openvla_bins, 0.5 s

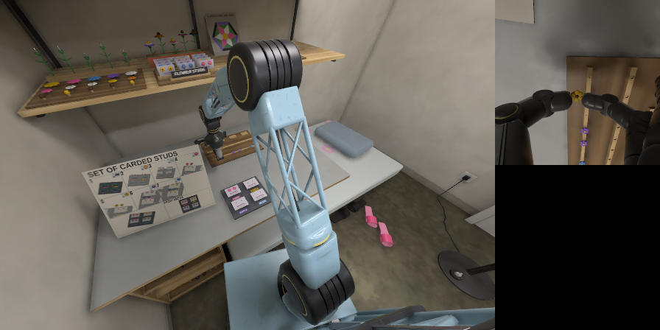R -175 -53 951, -3 65 76, -45 -69 57, 12, tips 0 -19 158, 30 113 166, 0 16 160, -30 113 166. Base. Camera 1496, 0 -69 -72

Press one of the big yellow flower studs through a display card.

195 162 89 129 129 130 0 128 128 128 128 128 128 128 128 128 128 128 128 128 128 128
